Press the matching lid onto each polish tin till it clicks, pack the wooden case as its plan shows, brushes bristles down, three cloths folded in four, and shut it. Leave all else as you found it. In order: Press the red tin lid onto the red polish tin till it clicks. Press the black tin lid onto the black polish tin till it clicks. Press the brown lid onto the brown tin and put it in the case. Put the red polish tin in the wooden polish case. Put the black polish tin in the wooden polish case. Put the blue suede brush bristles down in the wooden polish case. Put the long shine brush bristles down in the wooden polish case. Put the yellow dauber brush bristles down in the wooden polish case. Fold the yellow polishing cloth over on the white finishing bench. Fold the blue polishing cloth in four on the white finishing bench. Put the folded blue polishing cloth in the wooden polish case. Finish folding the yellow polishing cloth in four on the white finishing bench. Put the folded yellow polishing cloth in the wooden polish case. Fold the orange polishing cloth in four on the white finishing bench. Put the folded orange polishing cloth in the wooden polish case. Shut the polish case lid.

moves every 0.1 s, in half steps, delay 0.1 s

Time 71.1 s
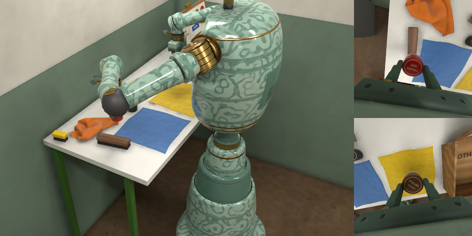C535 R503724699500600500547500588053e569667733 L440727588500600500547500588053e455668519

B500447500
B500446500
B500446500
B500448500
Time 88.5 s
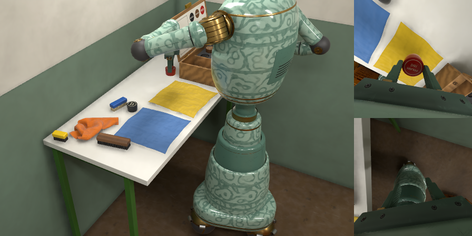C535 R612764719500600500600500497064e674694683 L493729689500600500512500599053e463672623

B501496484
B500497485
B500497487
B501498489
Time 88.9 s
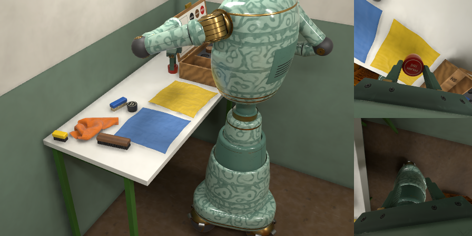C535 R616764718500600500600500492064e677694680 L496729694500600500517500599053e463672629

B501498492
B500499494
hold
B500500498
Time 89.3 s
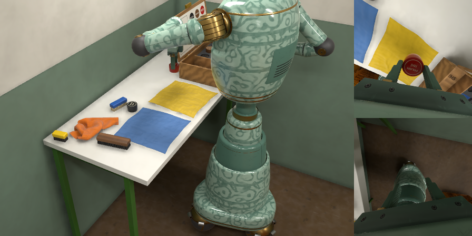C535 R618764718500600500600500490064e677694679 L497729696500600500518500598053e463672632

B500499497
B501499494
B501498492
B501497489
